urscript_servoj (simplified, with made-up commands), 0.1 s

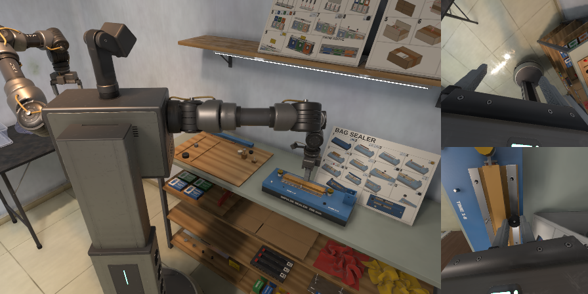R joints 70 103 -98 83 -63 7 10, 194 -756 83, 0 -1 -100, 87 -49 0, 24. L joints 136 37 -135 93 -75 34 136, 534 380 359, 0 0 -100, 0 -100 0, 110. Torso joints 808. Base. Camera -819 -331 864, 86 -2 -52, -3 -100 -1
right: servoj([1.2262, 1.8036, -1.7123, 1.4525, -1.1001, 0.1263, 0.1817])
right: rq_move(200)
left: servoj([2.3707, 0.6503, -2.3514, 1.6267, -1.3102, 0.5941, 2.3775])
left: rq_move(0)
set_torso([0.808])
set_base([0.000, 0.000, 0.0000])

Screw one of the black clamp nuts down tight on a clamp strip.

right: servoj([1.2937, 1.8107, -1.7396, 1.4498, -1.1371, 0.1171, 0.6457])
right: rq_move(212)
left: servoj([2.3745, 0.6499, -2.3524, 1.6239, -1.3136, 0.5983, 2.3735])
set_torso([0.805])
set_base([0.000, 0.000, 0.0004])
